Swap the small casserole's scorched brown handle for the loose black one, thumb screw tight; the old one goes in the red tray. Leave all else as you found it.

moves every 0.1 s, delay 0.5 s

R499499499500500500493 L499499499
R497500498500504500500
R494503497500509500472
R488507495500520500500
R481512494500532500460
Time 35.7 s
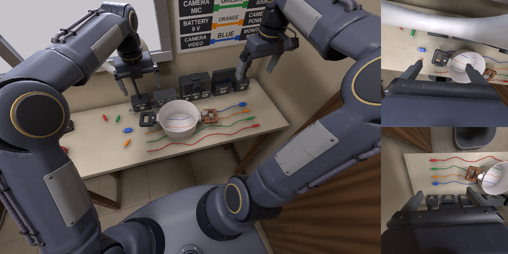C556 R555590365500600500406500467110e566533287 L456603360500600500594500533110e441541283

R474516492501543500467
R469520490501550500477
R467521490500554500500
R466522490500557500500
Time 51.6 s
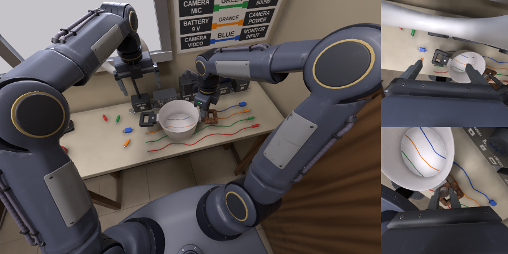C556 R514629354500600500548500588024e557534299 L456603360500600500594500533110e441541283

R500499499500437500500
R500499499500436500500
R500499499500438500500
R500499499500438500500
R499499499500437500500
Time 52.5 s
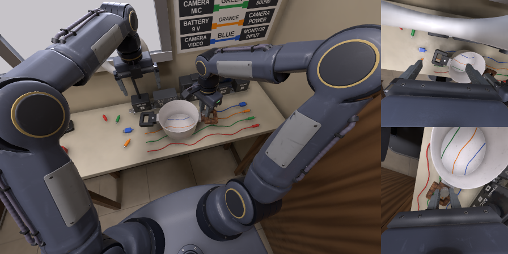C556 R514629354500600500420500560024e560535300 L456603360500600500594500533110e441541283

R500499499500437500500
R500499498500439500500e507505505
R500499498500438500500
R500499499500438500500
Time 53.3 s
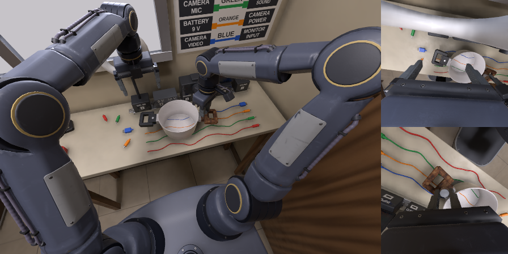C556 R514629354500600500455500411024e564537302 L456603360500600500594500533110e441541283

R500499499500438500500
R500499498500438500500
R500499498500437500500e509506506
R500499499500441500510
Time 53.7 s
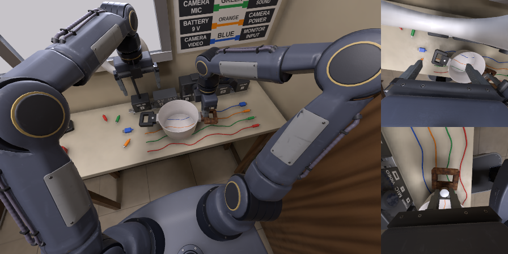C556 R514629354500600500541500409024e565538304 L456603360500600500594500533110e441541283

R500499499500461500500
hold
hold
hold
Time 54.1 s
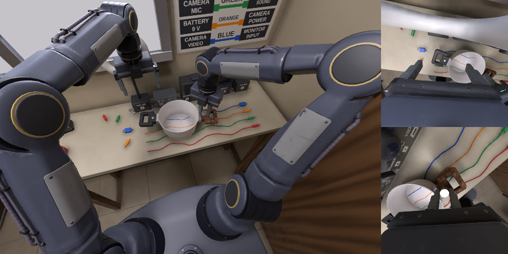C556 R514629354500600500596500473024e568540305 L456603360500600500594500533110e441541283

hold
R499500499500504500500
R499500499500524500500
R499499499500547500500
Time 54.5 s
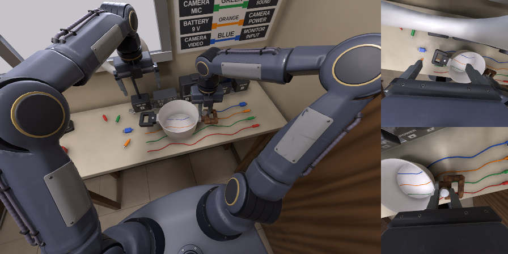C556 R515629354500600500600500508034e570541306 L456603360500600500594500533110e441541283

R500498499501559500500
R500499499501561500500
R500500499500563500500
R500499499500562500500
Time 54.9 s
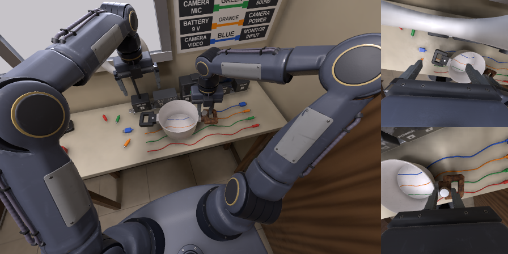C556 R514629354500600500600500495034e569541306 L456603360500600500594500533110e441541283

R499499499500563500500
R499499499500562500500
R500499499500563500500
R500499499500562500500
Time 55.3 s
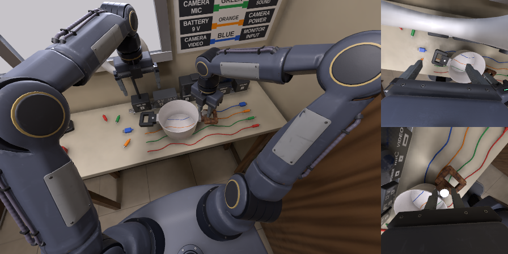C556 R514629354500600500562500421034e566539304 L456603360500600500594500533110e441541283

R500499499500562500500
R499499499500563500500
R500499499500563500500
R500499499500562500500e498499499
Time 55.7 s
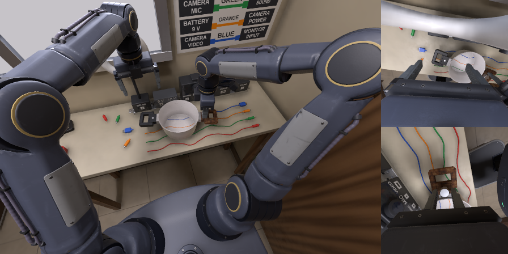C556 R514629354500600500478500403034e564537302 L456603360500600500594500533110e441541283

R500500499500563500500
R499500498500563500500
R499499498500562500500
R500499499500562500500
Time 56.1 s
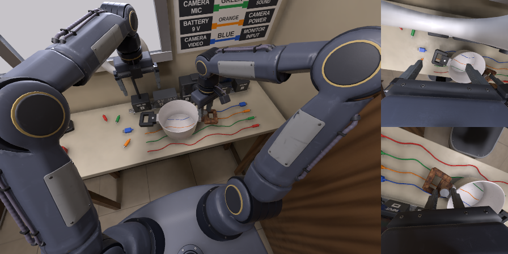C556 R514629354500600500411500455034e561536301 L456603360500600500594500533110e441541283

R500499500500562500500
R499499499500563500500
R499499499501563500500
R500499499501564500500
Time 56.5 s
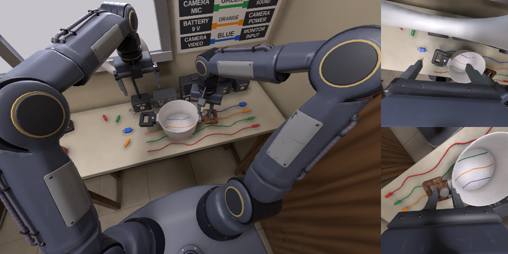C556 R514629353500600500408500540034e560535300 L456603360500600500594500533110e441541283

R500500499500562500500
R500500499500558500466
R500499499500538500500
R500499498500516500500
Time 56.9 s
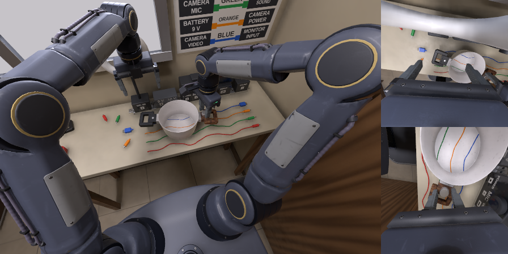C556 R514629354500600500472500596034e558534299 L456603360500600500594500533110e441541283

hold
hold
hold
hold
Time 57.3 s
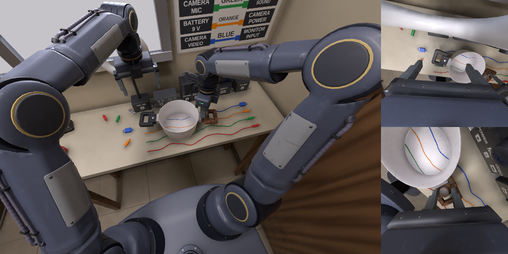C556 R514629354500600500546500589034e556533298 L456603360500600500594500533110e441541283

hold
R500499499500475500500
R500499499500451500500
R500499499500438500500e507503504
R500499499500439500500
R500499499500437500500
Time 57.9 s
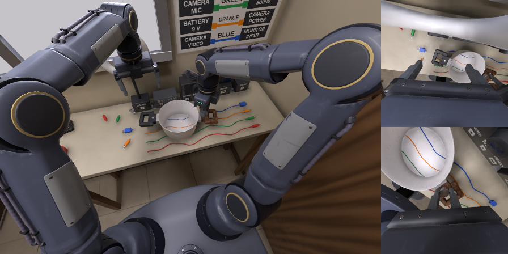C556 R514629354500600500548500588023e556533298 L456603360500600500594500533110e441541283

R500499499500437500500
R500499499500437500500
R500499499500437500500
R500499499500438500500
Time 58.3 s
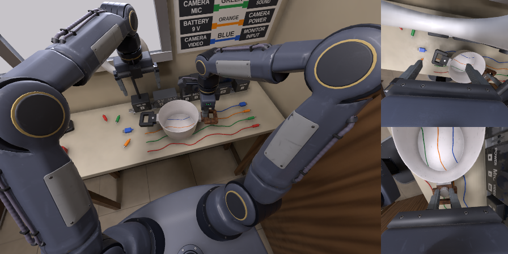C556 R514629354500600500474500597023e558534299 L456603360500600500594500533110e441541283

R499499499500439500500
R499499499500438500500
R499499499500437500500
R499499499500437500500
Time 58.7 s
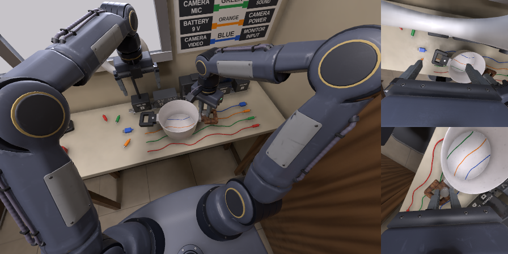C556 R514629354500600500409500541023e560535300 L456603360500600500594500533110e441541283

R499499499500438500500e507504505
R499499499500437500500
R500499499500438500500
R499499499500437500500
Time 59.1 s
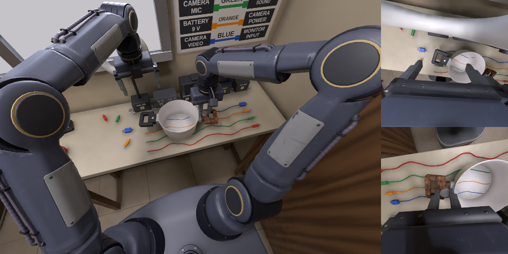C556 R514629354500600500410500456023e561536301 L456603360500600500594500533110e441541283

R499499499500438500500
R499499499500438500500
R500499499500436500500
R500499499500438500500
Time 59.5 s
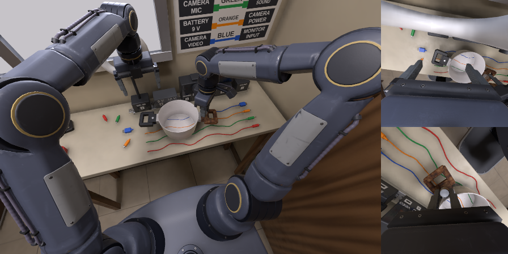C556 R514629354500600500477500403023e564537302 L456603360500600500594500533110e441541283

R500499498500437500500
R500499498500437500500e509507507
R500499499500442500511
R500499499500461500500
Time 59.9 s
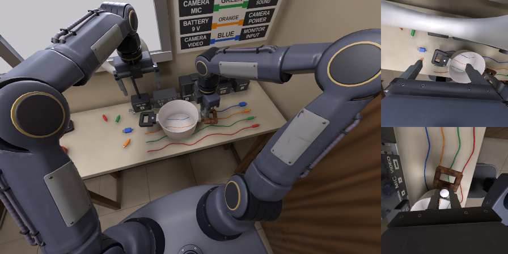C556 R514629354500600500560500420023e566538304 L456603360500600500594500533110e441541283

R500499499500484500500
hold
R499500499500504500500
R499500499500525500500
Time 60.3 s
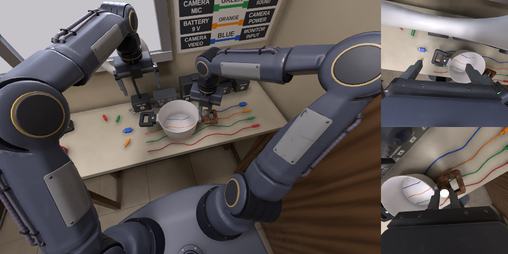C556 R514628354500600500600500493023e569541306 L456603360500600500594500533110e441541283

R499499499500547500500
R500499499500559500500
R500499499500563500500
R500499499500564500500
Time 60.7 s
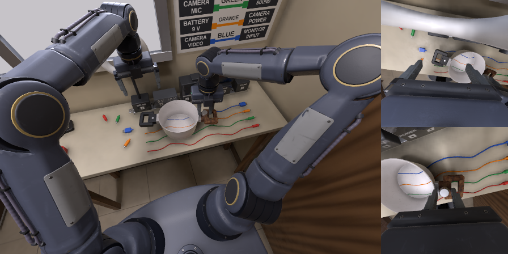C556 R514629354500600500600500506034e570541306 L456603360500600500594500533110e441541283

R500499499500562500500
R500499499500563500500
R500499499500562500500
R499499499500561500500
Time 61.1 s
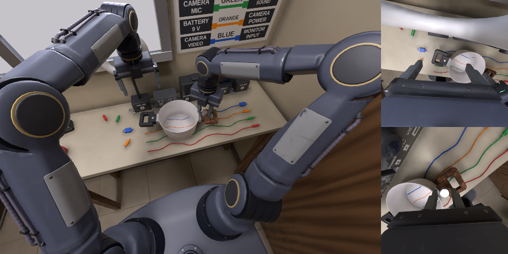C556 R514629354500600500577500436034e567539304 L456603360500600500594500533110e441541283

R499499499500562500500
R499499499500563500500
R500499498500562500500
R500499498500563500500
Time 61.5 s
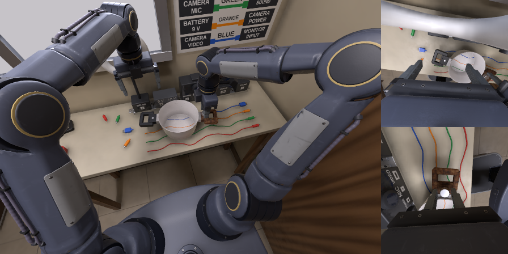C556 R514629354500600500500500400034e564537302 L456603360500600500594500533110e441541283

R500499499500563500500
R500500499500562500500
R500500499500563500500e498500501
R500499499500561500500
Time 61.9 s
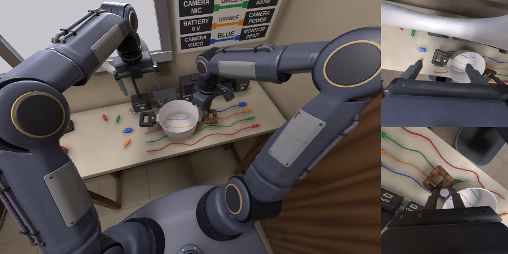C556 R514629354500600500423500436034e562536301 L456603360500600500594500533110e441541283

R500499499500563500500
R499499499500562500500
R499499499500562500500
R499499499500563500500
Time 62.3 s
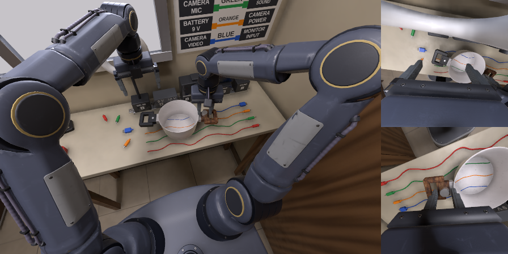C556 R514629354500600500402500519034e560535300 L456603360500600500594500533110e441541283

R500499499501562500500
R500499499501563500500
R500500499500558500466
R500500499500537500500
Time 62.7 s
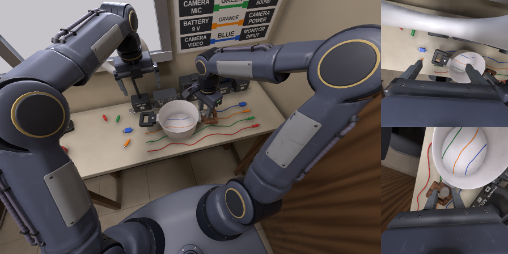C556 R514628354500600500452500588034e559534299 L456603360500600500594500533110e441541283

R500499499500514500500
hold
hold
hold
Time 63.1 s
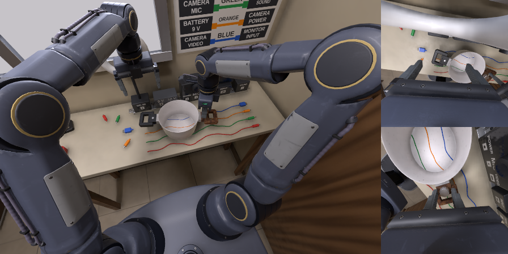C556 R514629354500600500536500593034e557534298 L456603360500600500594500533110e441541283

R500499499500476500500
R500499499500451500500
R500499499500438500500
R500499499500439500500
R500499499500438500500
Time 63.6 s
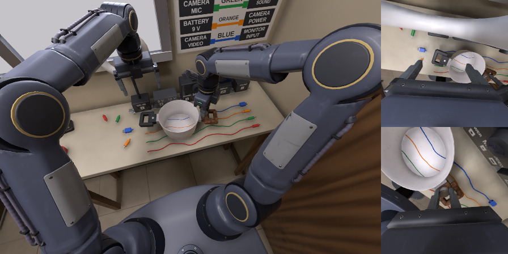C556 R514629354500600500548500588023e556534298 L456603360500600500594500533110e441541283

R500499499500437500500
R500499499500436500500
R500499499500437500500e507504504
R499499499500437500500
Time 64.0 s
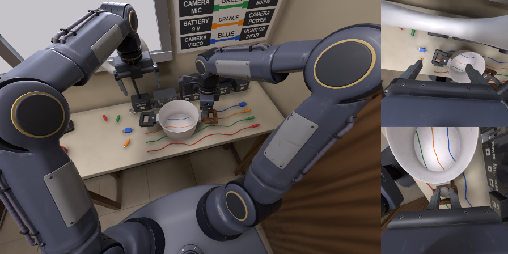C556 R514629354500600500485500599023e558534299 L456603360500600500594500533110e441541283

R499499499500438500500
R499499499500438500500
R499499499500437500500
R499499499500437500500
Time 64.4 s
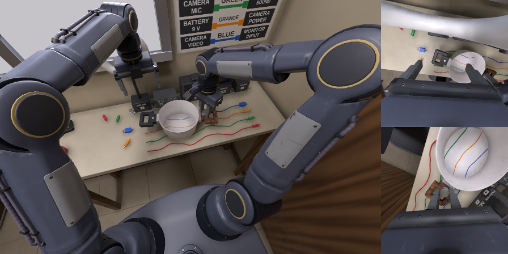C556 R514629354500600500414500551023e560535300 L456603360500600500594500533110e441541283

R499499499500438500500
R499499498500438500500
R499499498500438500500
R499499499500437500500
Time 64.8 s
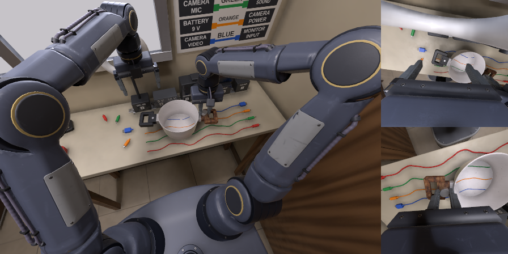C556 R514628354500600500406500466023e562536301 L456603360500600500594500533110e441541283

R499499499500437500500
R500499499500437500500e508505506
R500499499500437500500
R500499499500438500500
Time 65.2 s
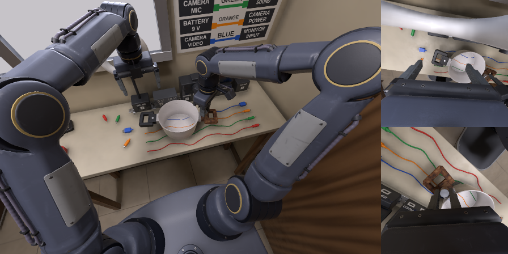C556 R514628354500600500466500406023e563537302 L456603360500600500594500533110e441541283

R499499499500439500500
R500499499500437500500
R500498499500441500500
R500497499500463500500
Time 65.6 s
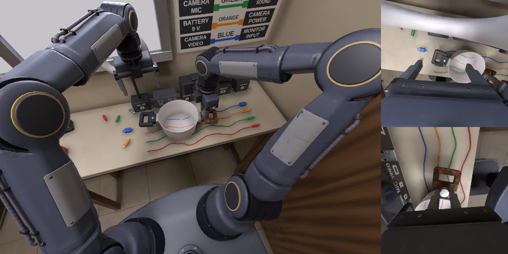C556 R514628354500600500552500414023e566539304 L456603360500600500594500533110e441541283

R500497499
hold
R500498499500500500500
hold
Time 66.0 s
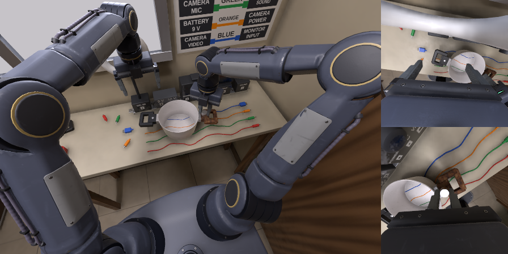C556 R514628354500600500599500485023e569540305 L456603360500600500594500533110e441541283

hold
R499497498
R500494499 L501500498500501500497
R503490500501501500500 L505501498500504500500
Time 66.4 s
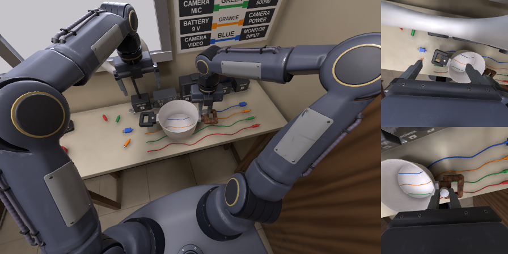C556 R514627354500600500600500508023e569540305 L456603360500600500594500533110e441541283

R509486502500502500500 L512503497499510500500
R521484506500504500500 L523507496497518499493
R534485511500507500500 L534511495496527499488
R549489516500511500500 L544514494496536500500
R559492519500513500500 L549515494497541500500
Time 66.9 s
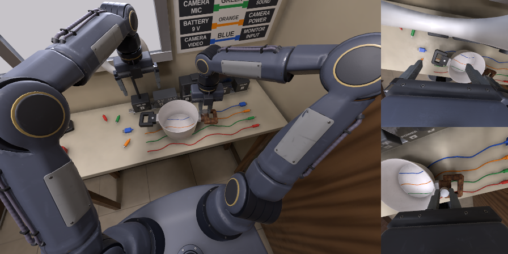C556 R515626354500600500600500507024e569540304 L456603360500600500595500532109e441541283

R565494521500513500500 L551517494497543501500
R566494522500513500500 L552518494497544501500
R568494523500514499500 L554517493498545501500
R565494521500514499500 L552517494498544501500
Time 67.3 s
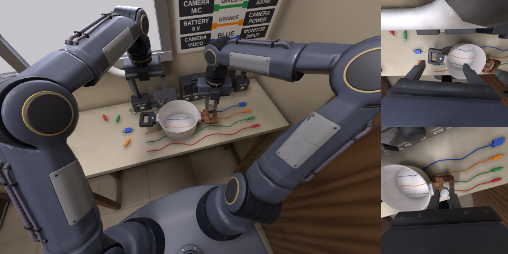C556 R525620357500600500600500500023e571538297 L467607359500600495600500503095e445544287

R558494518501512499500e512509509 L551516495498543502500
R550494516501510499500 L550517495498543503500
R536496512500508499500 L546515495499539503500
R522497507500505500500 L539513496499533503500
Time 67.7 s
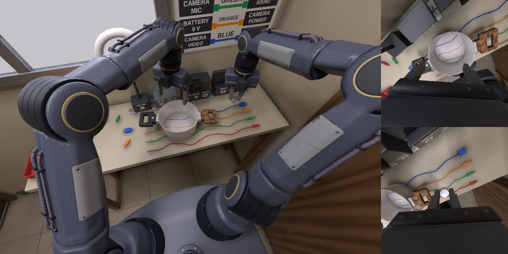C556 R552618367499600500598501481023e573538295 L488614357495600492583500444095e456550293

R509498502 L526508497500523503500
R503498500 L516505497500514502500
L507501498501507501500
L502500499
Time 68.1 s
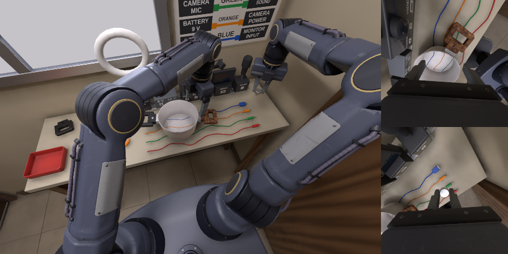C556 R574616374500600500594500465023e578541298 L509621355487599495535500406095e469558297

hold
hold
hold
hold
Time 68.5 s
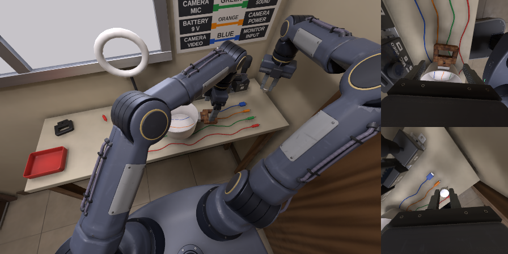C556 R578616376500600500593500462023e578542299 L519624354482598499506500400095e476563297

L499498498
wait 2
L499499498
hold
L499501499500500499492
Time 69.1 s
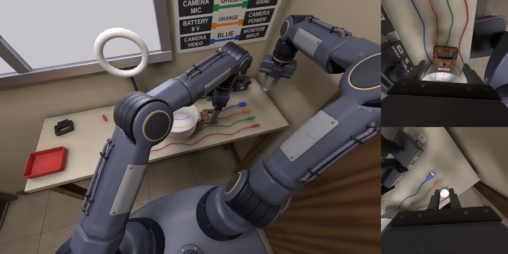C556 R578616376500600500593500462023e578542299 L520624354482598499506500400095e476562297

L499508499
L499516498500500500489
L499523497
L499524498
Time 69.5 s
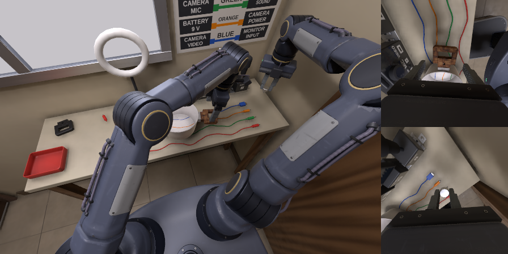C556 R578616376500600500593500462023e578542299 L519624354482598499506500400095e476562297

L499518499
L499510499
hold
L499501499
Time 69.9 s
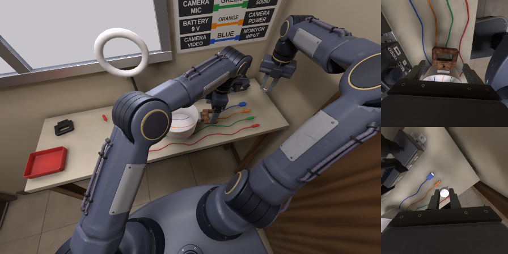C556 R578616376500600500593500462023e578542299 L519630354482598499506500400084e476563298

hold
L500500499500500500460
L500499498500500500460
L500499498500500500460
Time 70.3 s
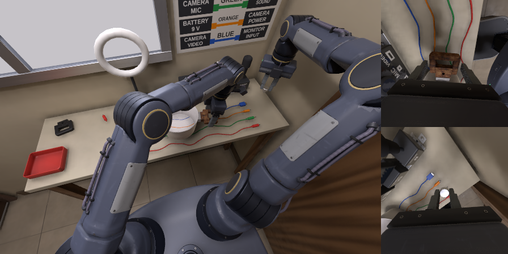C556 R578616376500600500593500462023e578542299 L519636354482598499506500400084e476564298

hold
hold
L499499499500500500460
L499499499500500500490
L499499499500500500490
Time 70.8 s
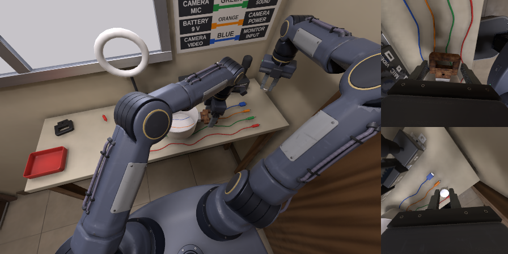C556 R578616376500600500593500462023e578542299 L519636354482598499506500400084e476564298

L499499499500500500490
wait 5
L499499499500500499500
L500499499500500498500
L502498499500500498500
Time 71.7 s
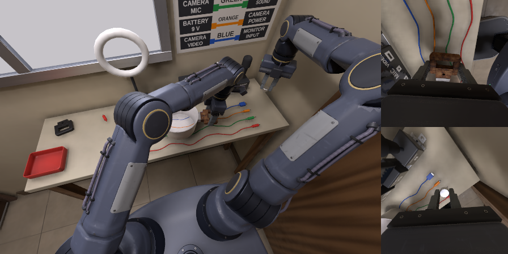C556 R578616376500600500593500462023e578542299 L519636354483598499506500400071e476564299

L506498499500501498500
L511498499
L514499499500500499500
L515499499
L513499499
L511499499
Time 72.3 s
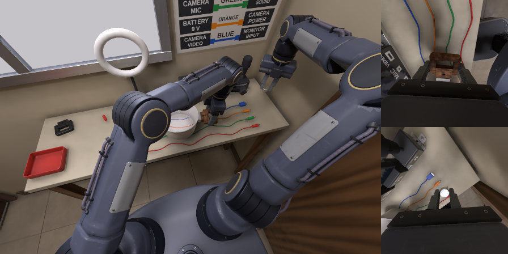C556 R578616376500600500593500462023e578542299 L520635354485599499506500400071e475564299

L508499499
L504499499
hold
hold
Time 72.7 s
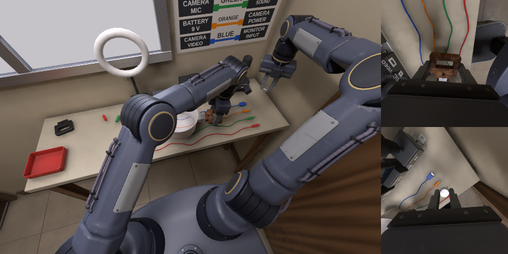C556 R578616376500600500593500462023e578542299 L526635354486599499505499400071e480568299

hold
L500494499501500500500
L500489499
L497480498501498500500
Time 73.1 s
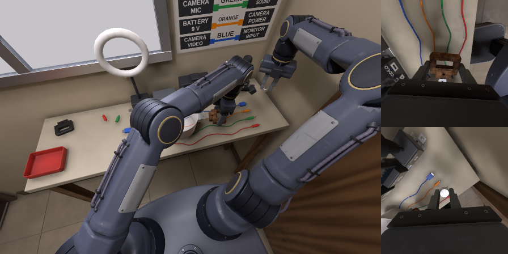C556 R578616376500600500593500462023e578542299 L529635354486599499505499400071e482570299

L490474496500496500500
L475473491500492500500
L459478487499487500500
L444485484500483500500
L433492481500480500500
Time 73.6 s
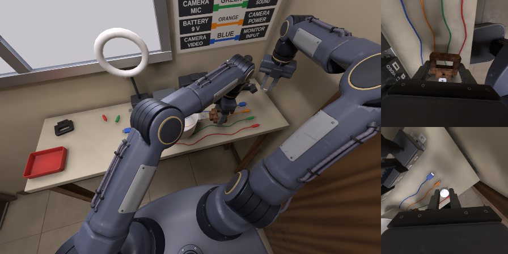C556 R578616376500600500593500462023e578542299 L529633354486599499506500400071e482568298

L428497479500479500500
L428498479499479500500
L429499480499480500500
L427499480499479500500
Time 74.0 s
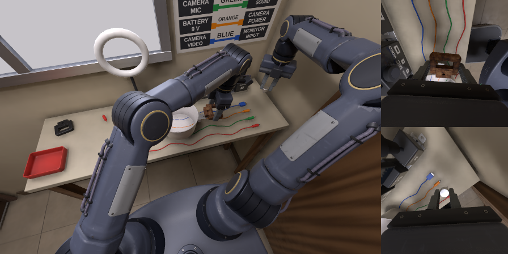C556 R578616376500600500593500462023e578542299 L517623351486599497520500402071e469555294

L426499479500479500500
L428499479500479501500
L427499480500479501500
L428499480499479500500
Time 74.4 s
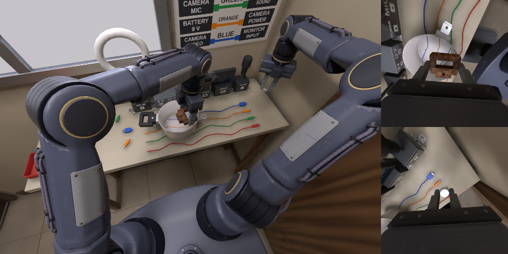C556 R578616376500600500593500462023e578542299 L489622343488599494547500412071e448542284

L428499481500479500500
L427499480500479500500
L429499480500480501500
L427499480500479501500
